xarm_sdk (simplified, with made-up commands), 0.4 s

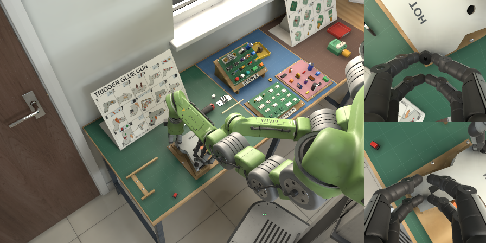R 473 69 818, 38 37 -85, 70 -71 0, 6, tips 18 -11 147, 18 10 146, -18 11 146, -18 -11 146. L 620 55 811, 5 5 -100, -66 75 0, 14, tips 18 15 146, 18 -15 147, -18 -6 143, -18 7 143. Base. Camera 122 643 2009, 36 -46 -81, -80 -61 0
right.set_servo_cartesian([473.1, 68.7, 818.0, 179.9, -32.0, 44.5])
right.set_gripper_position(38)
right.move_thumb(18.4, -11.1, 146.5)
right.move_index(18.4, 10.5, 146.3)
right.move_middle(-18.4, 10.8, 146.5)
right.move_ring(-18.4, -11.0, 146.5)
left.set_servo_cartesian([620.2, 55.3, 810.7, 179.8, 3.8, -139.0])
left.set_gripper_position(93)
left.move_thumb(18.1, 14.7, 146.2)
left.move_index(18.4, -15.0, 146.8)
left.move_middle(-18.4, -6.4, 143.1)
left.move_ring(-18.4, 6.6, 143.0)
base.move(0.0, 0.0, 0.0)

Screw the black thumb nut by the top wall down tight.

right.set_servo_cartesian([471.5, 67.9, 812.3, 180.0, -31.8, 44.6])
right.move_thumb(18.4, -10.8, 147.0)
right.move_index(18.4, 10.8, 146.4)
right.move_middle(-18.4, 16.8, 148.5)
right.move_ring(-18.4, -16.1, 148.6)
left.set_servo_cartesian([622.9, 39.3, 810.4, 180.2, 3.7, -194.7])
left.set_gripper_position(3)
left.move_thumb(18.2, 6.0, 142.7)
left.move_index(18.4, -0.3, 140.7)
left.move_middle(-18.4, -3.1, 141.8)
left.move_ring(-18.4, 2.8, 141.3)
base.move(0.1, 0.0, 0.0)
